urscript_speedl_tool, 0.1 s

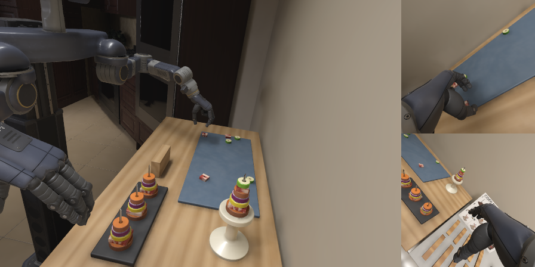R -199 269 269, 0 100 1, 98 0 17, 96, tips 15 -12 123, 21 106 124, 4 106 125, -13 107 122, -28 104 102. L 58 430 1058, 0 100 -1, -99 0 12, 41, tips 15 -19 124, 24 -75 125, 6 -75 126, -10 -41 66, -22 -39 60. Base. Camera 542, 5 42 91, 99 -12 0

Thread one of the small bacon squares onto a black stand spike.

speedl(in_tool([0.000, 0.000, 0.000, 0.00, 0.00, 0.00]), a=5) # right
rq_move(0) # right
set_thumb([0.000, 0.000, 0.000]) # right
set_index([0.000, 0.000, 0.000]) # right
set_middle([0.000, 0.000, 0.000]) # right
set_ring([0.000, 0.000, 0.000]) # right
set_little([0.000, 0.000, 0.000]) # right
speedl(in_tool([-0.188, -0.046, 0.096, 0.00, 0.00, 0.00]), a=5) # left
rq_move(145) # left
set_thumb([0.000, 0.000, 0.000]) # left
set_index([0.000, 0.000, 0.000]) # left
set_middle([0.000, 0.000, 0.000]) # left
set_ring([0.000, 0.000, 0.000]) # left
set_little([0.000, 0.000, 0.000]) # left
set_base([0.000, 0.000, 0.00])
